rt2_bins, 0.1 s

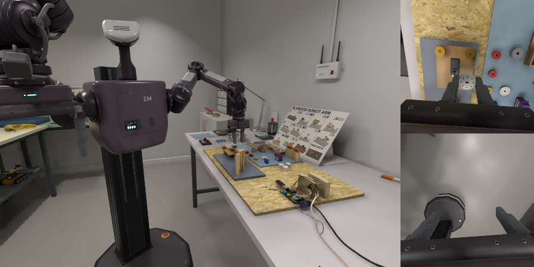R 425 -323 298, 0 0 -100, 0 -100 0, 110. L 217 518 112, 0 1 -100, 50 87 1, 31. Base. Camera 847 -339 410, -72 66 -23, 68 73 -3

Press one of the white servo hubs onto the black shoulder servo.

0 128 128 128 128 128 128 0 124 122 126 128 128 128 255 128 128 128
